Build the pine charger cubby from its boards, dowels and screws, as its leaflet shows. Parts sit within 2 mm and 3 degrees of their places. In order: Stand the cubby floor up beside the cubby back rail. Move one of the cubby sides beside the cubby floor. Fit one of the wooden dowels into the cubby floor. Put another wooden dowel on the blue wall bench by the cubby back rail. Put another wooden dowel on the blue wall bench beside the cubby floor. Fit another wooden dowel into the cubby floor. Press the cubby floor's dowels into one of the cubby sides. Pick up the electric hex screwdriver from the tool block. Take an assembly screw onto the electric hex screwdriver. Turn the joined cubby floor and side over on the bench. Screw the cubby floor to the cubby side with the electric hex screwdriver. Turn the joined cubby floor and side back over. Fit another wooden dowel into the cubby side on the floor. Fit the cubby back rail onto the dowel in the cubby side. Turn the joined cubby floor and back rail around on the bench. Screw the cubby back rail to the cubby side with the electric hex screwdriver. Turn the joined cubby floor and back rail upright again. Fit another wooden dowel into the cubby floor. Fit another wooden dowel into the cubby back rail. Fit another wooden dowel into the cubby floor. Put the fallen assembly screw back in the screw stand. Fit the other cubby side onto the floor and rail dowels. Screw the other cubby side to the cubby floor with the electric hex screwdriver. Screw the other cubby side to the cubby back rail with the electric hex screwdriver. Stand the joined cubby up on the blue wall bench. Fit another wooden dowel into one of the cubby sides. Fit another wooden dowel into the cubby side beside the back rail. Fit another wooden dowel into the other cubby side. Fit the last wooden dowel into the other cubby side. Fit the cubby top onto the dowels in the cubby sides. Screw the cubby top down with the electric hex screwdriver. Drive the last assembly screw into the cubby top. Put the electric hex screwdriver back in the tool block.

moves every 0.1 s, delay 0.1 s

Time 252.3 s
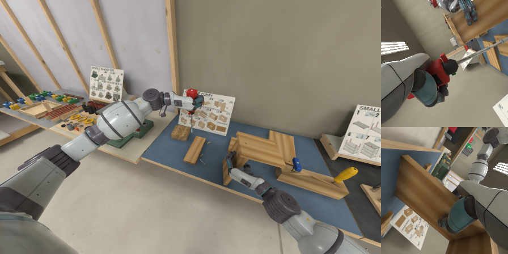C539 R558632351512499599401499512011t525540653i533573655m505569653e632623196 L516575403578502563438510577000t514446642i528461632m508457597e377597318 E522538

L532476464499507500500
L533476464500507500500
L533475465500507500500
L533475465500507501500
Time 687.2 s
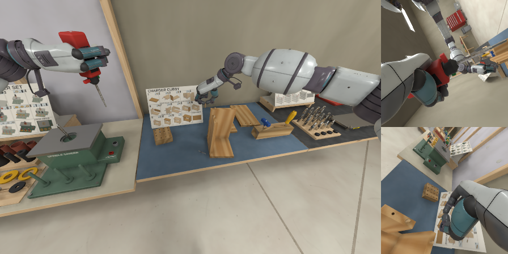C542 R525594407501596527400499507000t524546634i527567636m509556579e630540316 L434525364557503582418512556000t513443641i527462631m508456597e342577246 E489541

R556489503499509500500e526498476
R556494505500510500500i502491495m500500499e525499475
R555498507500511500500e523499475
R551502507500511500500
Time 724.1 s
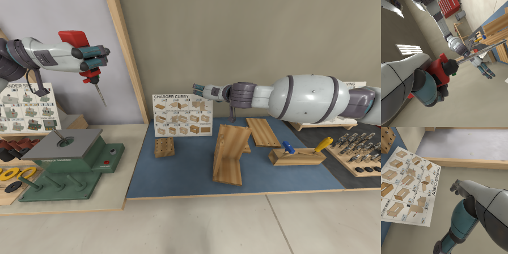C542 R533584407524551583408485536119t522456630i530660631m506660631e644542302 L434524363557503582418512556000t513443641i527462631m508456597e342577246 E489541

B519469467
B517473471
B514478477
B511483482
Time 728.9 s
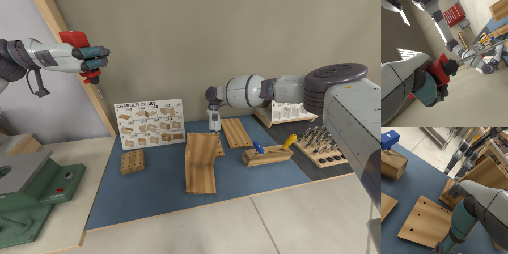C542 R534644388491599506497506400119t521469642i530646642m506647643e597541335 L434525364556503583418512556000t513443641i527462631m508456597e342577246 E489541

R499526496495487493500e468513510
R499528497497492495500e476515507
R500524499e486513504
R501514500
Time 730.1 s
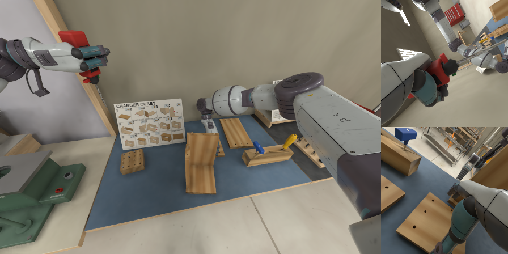C542 R534657386500600498515498401119t521469642i530646642m506647643e584549339 L434524363556502583418512556000t513443641i527462631m508456597e342577246 E489541

R500500500
hold
R501501500
R505507501500503500500
R510515502500508500500
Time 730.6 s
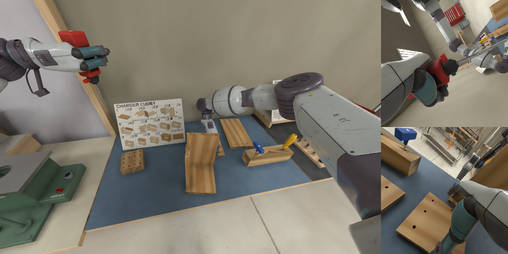C542 R534657386500600498515498401119t521469642i530646642m506647643e584549339 L434524363556502582418512556000t513443641i527462631m508456597e342577246 E489541

R510519503500508500500
R507519502500505500500
R502518501
R500517500e494507500
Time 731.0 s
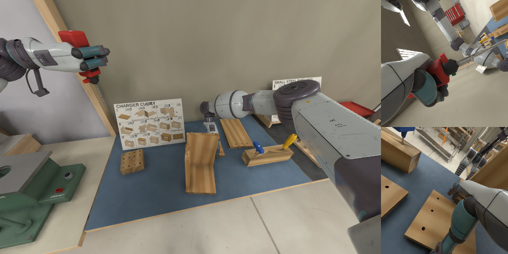C542 R537665387500600498506498400119t521469642i530646642m506647643e585554338 L434524363556503583418512556000t513443641i527462631m508456597e342576246 E489541

R500511500501500500500e496503501
hold
R500501499
hold
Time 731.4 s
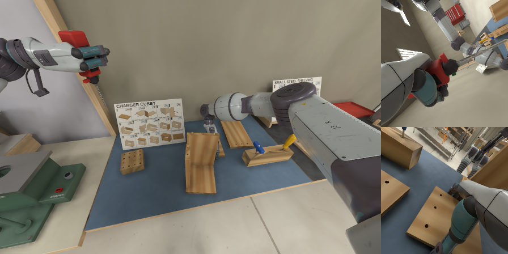C542 R538668387500600499506499400119t521469642i530646642m506647643e584556339 L434524363556502583418512556000t513443641i527462631m508456597e342576246 E489541

Rm500500501
Ri500496503m500496503
R500500499i500493506m500495504
Ri500496503m500494504
R500500500i500495503m500494504
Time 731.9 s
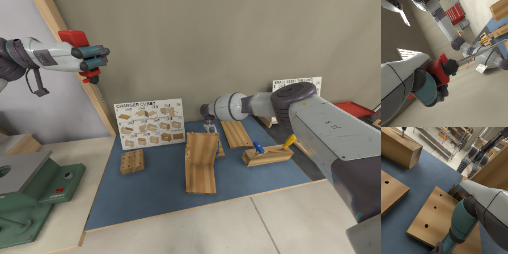C542 R538668387500600499506499400119t521469642i530644645m506646645e584556339 L434524363556502583418512556000t513443641i527462631m508456597e342576246 E489541

Ri500499500m500493504
Rt500503501i500498501m500497500
Rt500512505i500492503m500494501
Rt501521508i499485505m500490501
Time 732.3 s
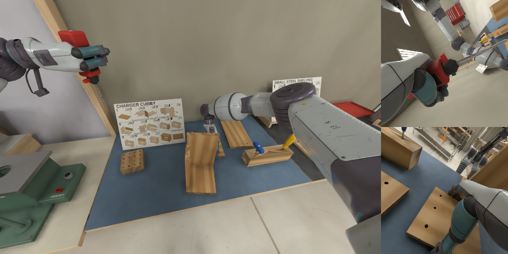C542 R538668387500600498506498400119t522470642i530641647m506644647e584556339 L434524363556502583418512556000t513443641i527462631m508456597e342576246 E489541

Rt501525508i499481506m500490502
Rt500524508i499480507m500490503
hold
Ri499479507
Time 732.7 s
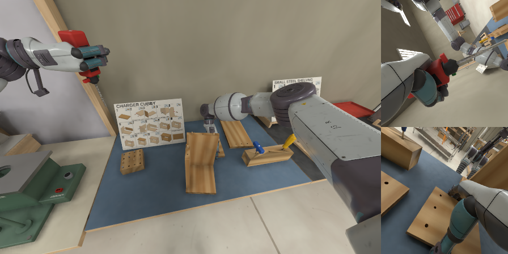C542 R537668387500600498506498400119t521474644i530641647m506640647e584556339 L434524363556502582418512556000t513443641i527462631m508456597e342577246 E489541

Rt501523507
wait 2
R500495500
R500487500
R501480501
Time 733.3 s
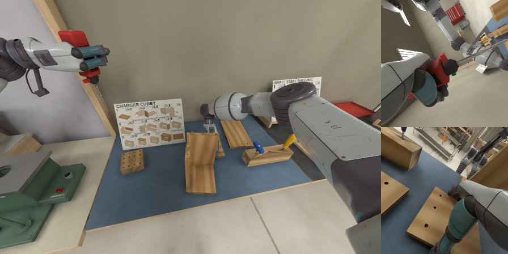C542 R538667387500600498506498400119t522474645i530640647m506639648e584556339 L434524363556502582418512556000t513443641i527462631m508456597e342577246 E489541

R501479500
R501485499
Rt499523506
hold
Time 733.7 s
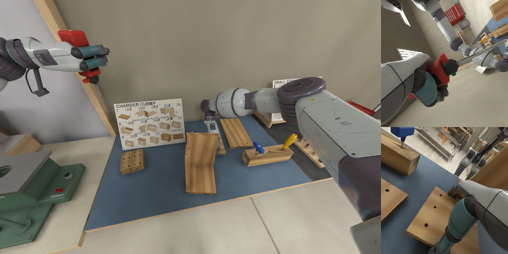C542 R538660387500600499506499400119t522474645i530640647m506639649e587552338 L434524363557502582418512556000t513443641i527462631m508456597e342576246 E489541

hold
hold
R499481503t498521506i500477506e500489501
R498464508e500479501
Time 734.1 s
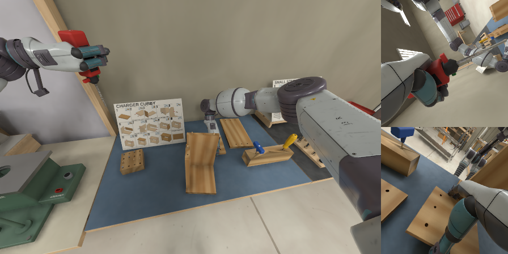C542 R538660387500600498506498400119t522475645i530641647m506640649e587552338 L434524363556502582418512556000t513443641i527462631m508456597e342576246 E489541

R497452515e497475502
R497455518e492480503
R496455521e489483504
R495455522e488484503
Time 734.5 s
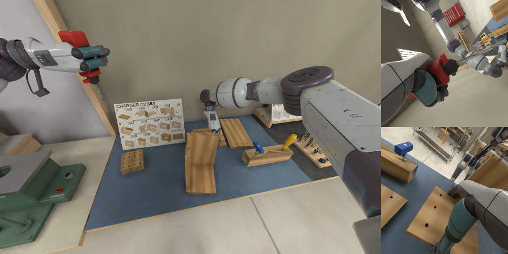C542 R537644392500600499506499400119t522475645i530640647m506640649e586543339 L434524363556502582418512556000t513443641i527462631m508456597e342577246 E489541

R495455522e485483503
R496454521e483482504
R496454521e481483504
R496455521e480487504
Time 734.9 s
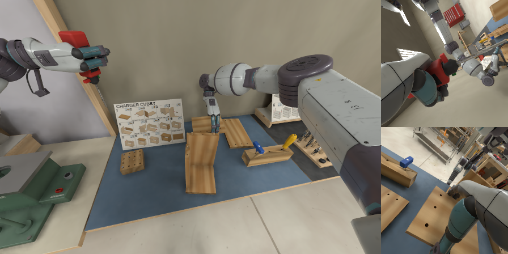C542 R535626402500600498506498400119t522475645i530640647m506640649e580536340 L434524363556502583418512556000t513443641i527462631m508456597e342577246 E489541

R495454522e478487503
R496458520e476488503
R497474512
R498489504
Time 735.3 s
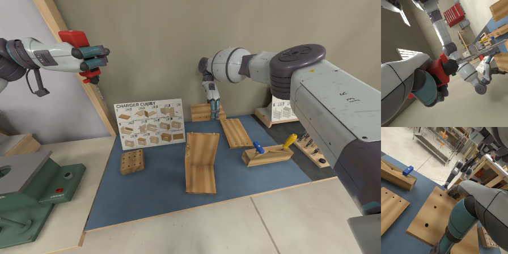C542 R533608410500600498506498400119t522475645i530640647m506640649e571531341 L434524364556502583418512556000t513443641i527462631m508456597e342577246 E489541

hold
R501499500t499520506i499477507
hold
hold
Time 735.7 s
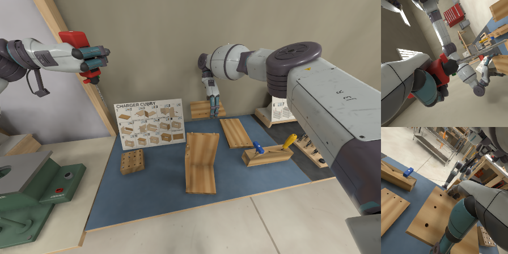C542 R533605412500600498506498400119t522475645i530640647m506640649e569530342 L434524364556502583418512556000t513443641i527462631m508456597e342577246 E489541

hold
hold
hold
R501499499
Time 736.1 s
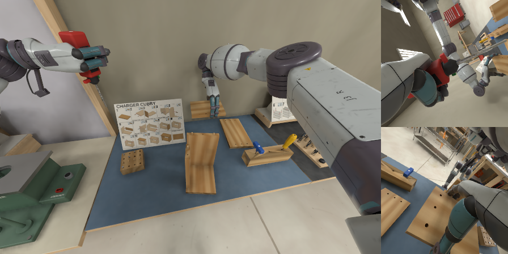C542 R533605412500600498506498400119t521474645i530640647m506640649e570530342 L434524364556502583418512556000t513443641i527462631m508456597e342577246 E489541

B497497498
B493492495
Ri499476507 B488486491
B482480488
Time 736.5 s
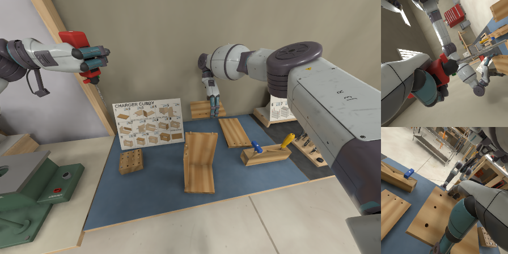C542 R533606411500600498506498400119t521474645i530640647m506640649e570530342 L434525364557502582418512556000t513443641i527462631m508456597e343577246 E489541

B477475485
B473471482
B471468480
B468465478
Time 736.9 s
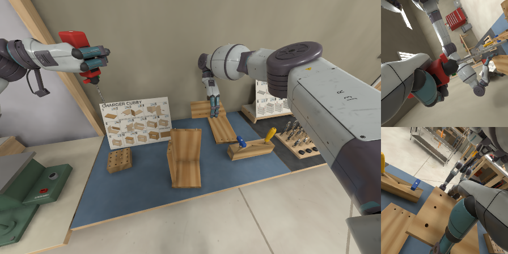C542 R533606411500600498506498400119t521474645i530640647m506640649e567530343 L434525364557502582418512556000t513443641i527462631m508456597e340577246 E489541

B466464477
B465463476
Rt500519505i500475507 B466463477
B467463478
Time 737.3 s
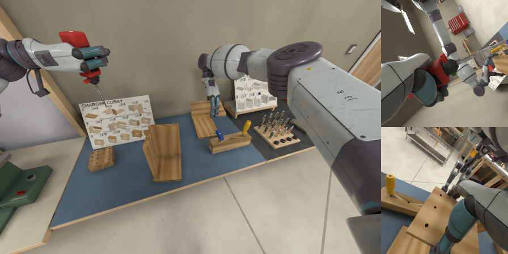C542 R533606411500600498506498400119t521474645i530640647m506640649e566530343 L434524364557502582418512556000t513443641i527462631m508456597e340577246 E489541

R499499500 B469466479
B471469480
B475473482
B479477486
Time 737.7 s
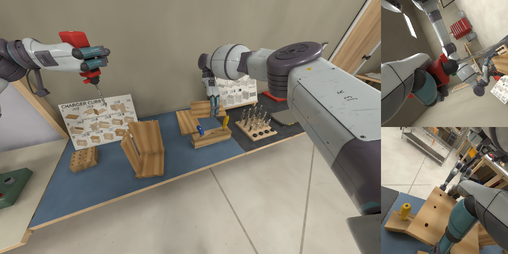C542 R533606412500600498506498400119t522475645i531640647m506640649e567530343 L434524364556503583418512556000t513443641i527462631m508456597e340577246 E489541

B484482489
B489487492
B494493496
hold
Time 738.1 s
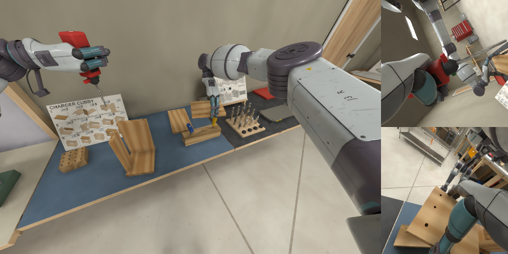C542 R533605412500600499506499400119t522475645i531640647m506640649e569531342 L434524364556502583418511556000t513443641i527462631m508456597e341577246 E489541

hold
hold
hold
hold
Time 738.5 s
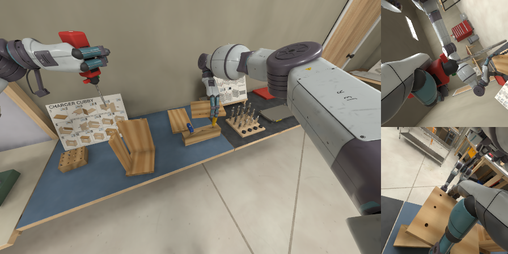C542 R533606411500600498506498400119t522475645i531640647m506640649e570530341 L434525364556502583418512556000t513443641i527462631m508456597e343577246 E489541

R502499499500500500500t498518505i499474507
hold
hold
hold
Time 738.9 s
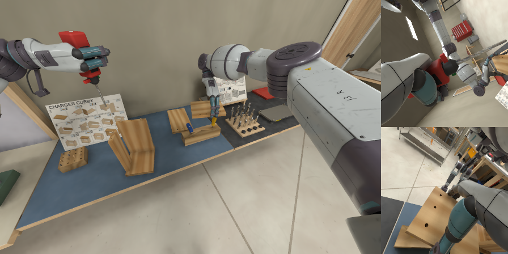C542 R533606412500600498506498400119t522475645i531640647m506640649e570531342 L434524364556502583418512556000t513443641i527462631m508456597e342577246 E489541

hold
R498499486504504503500
R495499472508508506500
R494498462511511509500e571478480
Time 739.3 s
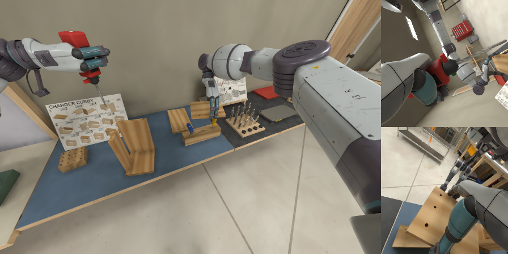C542 R532606408499600502502502400119t522475645i531640647m506640649e574529340 L434525363556502583418512556000t513443641i527462631m508456597e343577245 E489541

R492497459512512511500e569482476
R491498457512513511500e568488472
R489498457512512511500e563492470
R489500457512512511500e557497470
